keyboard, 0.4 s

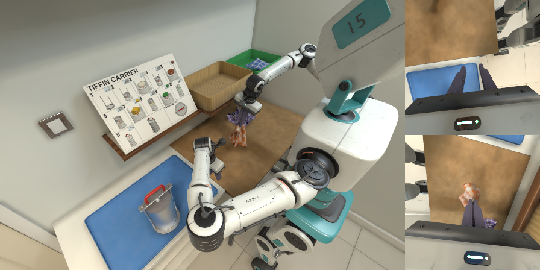R 173 652 772, -13 98 13, -70 -19 69, 2. L 22 745 512, 17 97 17, 71 0 -71, 40. Base. Camera 900, -3 69 73, 100 5 0

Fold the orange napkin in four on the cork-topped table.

R> d40 f39 s41 k3 l3 x2
